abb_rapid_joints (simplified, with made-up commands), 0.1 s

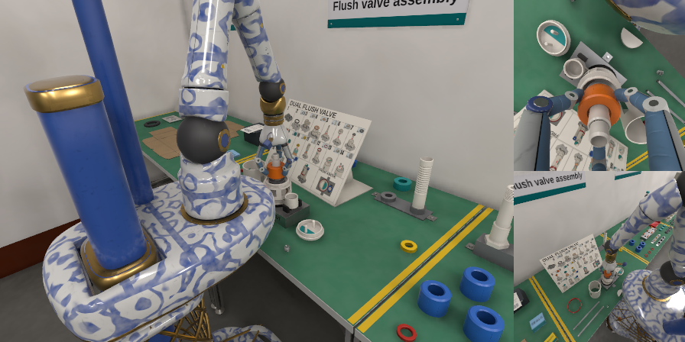R joints -27 16 -6 138 3 28 -79, 338 105 155, -2 -2 -100, -14 99 -2, 50, tips 0 -33 146, 28 16 146, -30 17 146. Torso joints 586. Base. Camera -211 -572 593, 51 73 -45, 79 -60 -8
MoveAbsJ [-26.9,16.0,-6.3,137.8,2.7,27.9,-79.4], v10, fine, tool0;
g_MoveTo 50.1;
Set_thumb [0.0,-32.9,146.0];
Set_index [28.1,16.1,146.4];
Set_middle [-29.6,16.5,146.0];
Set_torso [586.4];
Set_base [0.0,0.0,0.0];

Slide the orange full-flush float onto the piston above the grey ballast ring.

MoveAbsJ [-26.6,17.4,-6.0,138.1,2.9,26.0,-79.6], v80, fine, tool0;
g_MoveTo 35.2;
Set_thumb [0.0,-16.9,140.4];
Set_index [7.8,3.5,138.2];
Set_middle [-10.4,4.8,138.0];
Set_base [-0.1,0.0,0.0];
